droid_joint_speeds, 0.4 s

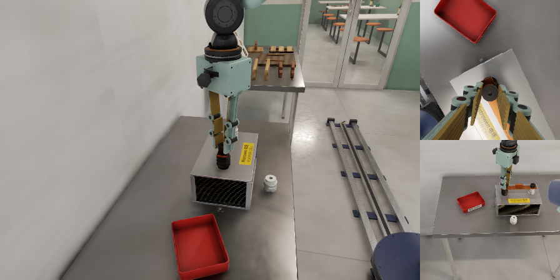R joints -16 46 81 0 52 -39, 897 256 199, 0 0 -100, 82 -57 0, 30. Torso joints 144. Camera 771 916 599, 21 -84 -51, -97 -22 -3

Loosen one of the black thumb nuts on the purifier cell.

[0.00, 0.00, 0.00, 0.00, 0.01, -1.53, 0.89, 0.000]
